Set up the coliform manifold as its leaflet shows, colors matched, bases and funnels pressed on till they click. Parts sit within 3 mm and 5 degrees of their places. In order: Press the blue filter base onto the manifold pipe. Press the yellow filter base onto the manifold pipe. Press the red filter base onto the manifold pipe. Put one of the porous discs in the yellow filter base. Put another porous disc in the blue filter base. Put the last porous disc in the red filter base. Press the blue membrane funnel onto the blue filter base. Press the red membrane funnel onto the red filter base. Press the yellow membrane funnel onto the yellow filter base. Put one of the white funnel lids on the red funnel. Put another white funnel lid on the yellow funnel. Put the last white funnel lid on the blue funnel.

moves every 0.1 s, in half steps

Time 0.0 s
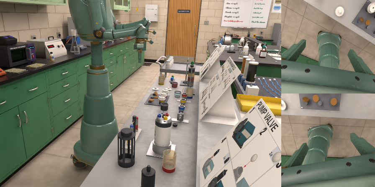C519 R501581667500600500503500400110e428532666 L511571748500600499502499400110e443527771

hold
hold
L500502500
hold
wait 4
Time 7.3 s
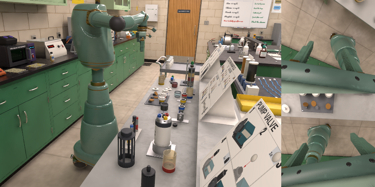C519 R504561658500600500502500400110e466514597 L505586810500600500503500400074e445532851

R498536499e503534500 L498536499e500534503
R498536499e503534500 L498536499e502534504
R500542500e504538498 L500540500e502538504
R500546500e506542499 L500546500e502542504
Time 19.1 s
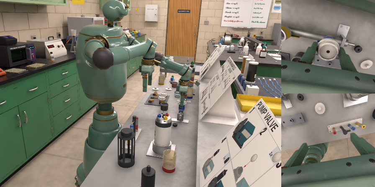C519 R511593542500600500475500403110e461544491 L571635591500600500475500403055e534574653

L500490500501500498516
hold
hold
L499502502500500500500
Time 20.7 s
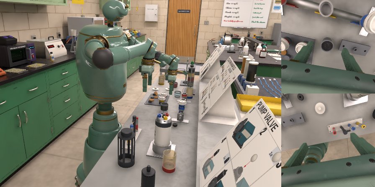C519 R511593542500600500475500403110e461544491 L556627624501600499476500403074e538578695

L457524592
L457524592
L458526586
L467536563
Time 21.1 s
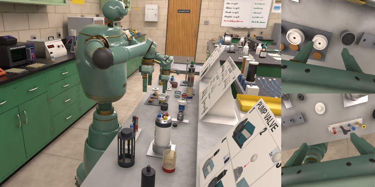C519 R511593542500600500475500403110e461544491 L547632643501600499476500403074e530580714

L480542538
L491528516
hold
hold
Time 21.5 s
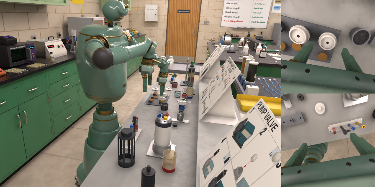C519 R511593542500600500475500403110e461544491 L544638648500600500476500403074e526582719

hold
L500524503
L500546503
L500554503
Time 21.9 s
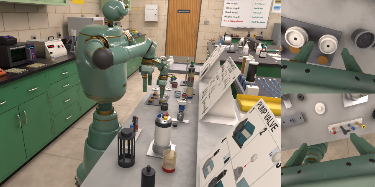C519 R511593542500600500475500403110e461544491 L544644648500600500476500403074e524585718

L500550500
L500530500
L499508502
hold
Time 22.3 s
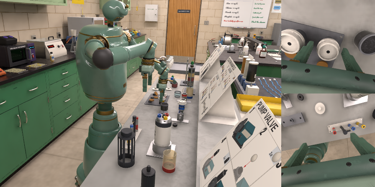C519 R511593542500600500475500403110e461544491 L544650648500600500476500403074e523588717

L499500502500500500460
L500500500500500500460
L500500500500500500460
L498498499500500500490
L500494500500500500490
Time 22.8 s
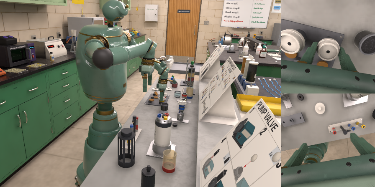C519 R511593542500600500475500403110e461544491 L544650648500600500476500403055e522588717

L500472500500500500490
L501444498
L510422493
L523410482e535462486
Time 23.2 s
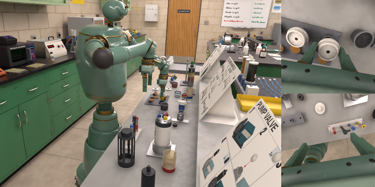C519 R511593542500600500475500403110e461544491 L545639648500600500476500403055e526583718

L544422465
L565442450500500500500
L579458441
L584468437
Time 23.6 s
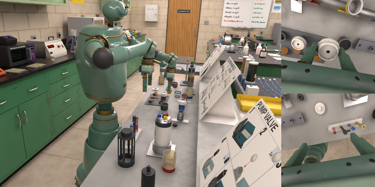C519 R511593542500600500475500403110e461544491 L558626638499600500476500403055e535576707

L584472437
L580474439e522486415
L569478448e516488423
L552484461e510488441
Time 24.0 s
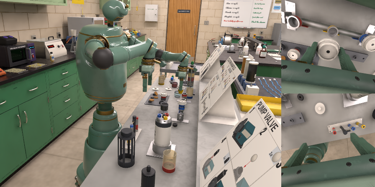C519 R511593542500600500475500403110e461544491 L575620625499600500476500403055e541573689

L528490478
hold
L500498500
hold
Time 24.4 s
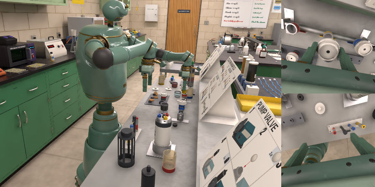C519 R511593542500600500475500403110e461544491 L579619622500600500476500403055e541572684

L500502500
L500518500
L500534500
L499542502
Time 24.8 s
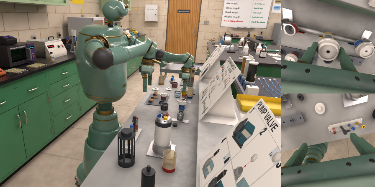C519 R511593542500600500475500403110e461544491 L579623622500600500476500403055e540574684

L499542502
L500536500
L500530500
L497530500
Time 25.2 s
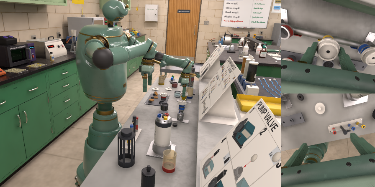C519 R511593542500600500475500403110e461544491 L579632622500600500476500403055e539578683

L499528502
L500530500
L500524500
L500512500
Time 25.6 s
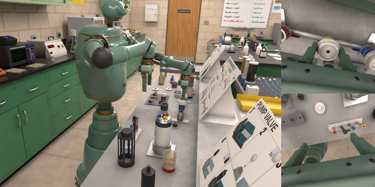C519 R511593542500600500475500403110e461544491 L579635622501600500476500403055e538579682

L500496500
L500492500
hold
hold
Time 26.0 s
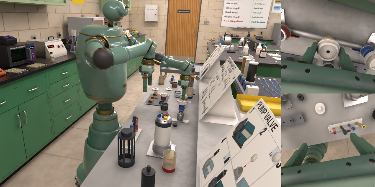C519 R511593542500600500475500403110e461544491 L579635622500600500476500403055e538579683

hold
L500492500500502500516
hold
L500492500500500500500
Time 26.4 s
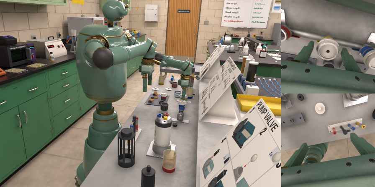C519 R511593542500600500475500403110e461544491 L579634622500600500475500403071e538579683

hold
L499496502
L499474502
L498450503
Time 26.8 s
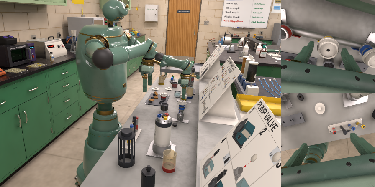C519 R511593542500600500475500403110e461544491 L579632623500600500475500403071e539578683

L485440521
L470446545
L457476567
L448510583500500503503
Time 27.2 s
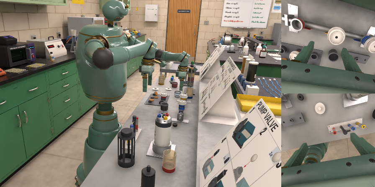C519 R511593542500600500475500403110e461544491 L574621631501600499475500403071e539574696

L444526588e464520595
L442528589
L442528589502500501500
L442528589
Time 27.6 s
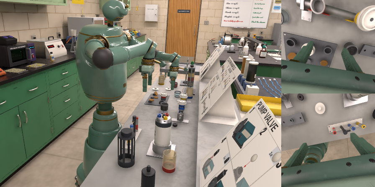C519 R511593542500600500475500403110e461544491 L562627650501600500475500403074e530577716

L444526588
L447528585
L460538563
L477544535
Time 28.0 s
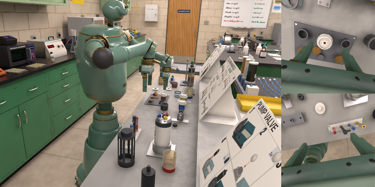C519 R511593542500600500475500403110e461544491 L551634667501600500475500403074e519576732

L490530515
hold
hold
hold
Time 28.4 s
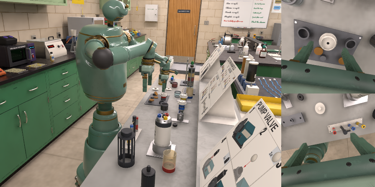C519 R511593542500600500475500403110e461544491 L550638669500600500475500403074e517577734

L499522502
L499546502
L497554500
L497550500
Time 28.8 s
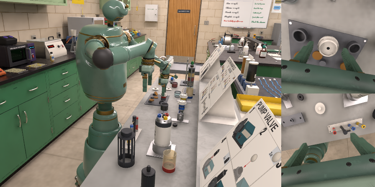C519 R511593542500600500475500403110e461544491 L550647669500600500475500403074e516581732

L500530500
L500508500
hold
L498500499500500500460
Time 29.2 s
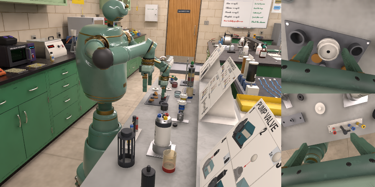C519 R511593542500600500475500403110e461544491 L550650669500600500475500403071e515582732

L500500500500500500460
L500498500500500500460
L499498502500500500490
L500494500500500500490
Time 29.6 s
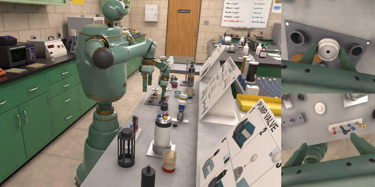C519 R511593542500600500475500403110e461544491 L550650669500600500475500403055e515582732

L500474500500500500490
L501448498
L510424497
L521412491
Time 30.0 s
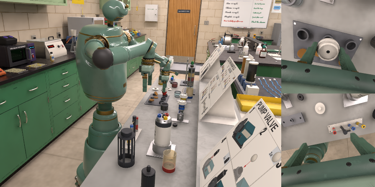C519 R511593542500600500475500403110e461544491 L551637668500600500475500403055e517578733

L546422481
L570438471e545490458
L586456466
L592468465
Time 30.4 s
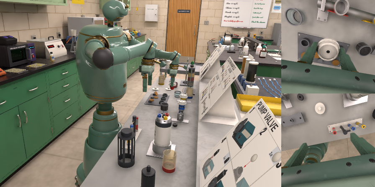C519 R511593542500600500475500403110e461544491 L567625662499600500475500403055e527574725

L592472465
L589474465500500497500
L575478470
L558482477
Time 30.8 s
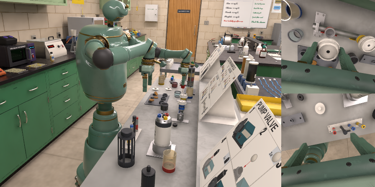C519 R511593542500600500475500403110e461544491 L585620655499600500475500403055e536572710

L531490488
hold
hold
L499500502
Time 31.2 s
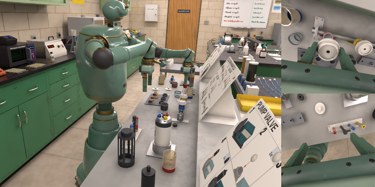C519 R511593542500600500475500403110e461544491 L587619654500600500475500403055e537571707

hold
hold
L500518500
L500536500
L500544500
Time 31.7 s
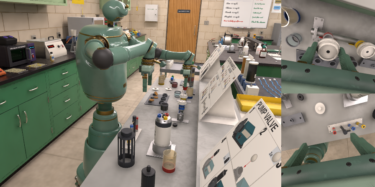C519 R511593542500600500475500403110e461544491 L587624654500600500475500403055e537573706

L500542500
L497536500
L497530500
L500528500
